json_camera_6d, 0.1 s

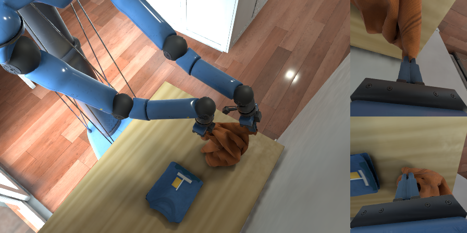R 117 71 1082, 5 46 89, 52 -77 37, 3. L 335 50 1076, 38 57 73, 43 -81 40, 4. Base. Camera 1135, -5 -46 -89
{"right": {"position": [0.117, 0.071, 1.082], "rotation": [-0.853, -0.443, 0.275, 0.519, -0.770, 0.371], "gripper": 0.003}, "left": {"position": [0.335, 0.050, 1.076], "rotation": [-0.818, -0.158, 0.552, 0.428, -0.809, 0.404], "gripper": 0.004}, "base": [0.000, 0.000, 0.000]}

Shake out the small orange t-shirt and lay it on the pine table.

{"right": {"position": [0.116, 0.061, 1.064], "rotation": [-0.853, -0.443, 0.275, 0.520, -0.770, 0.370], "gripper": 0.003}, "left": {"position": [0.334, 0.040, 1.057], "rotation": [-0.818, -0.158, 0.553, 0.429, -0.808, 0.403], "gripper": 0.000}, "base": [0.000, 0.000, 0.000]}
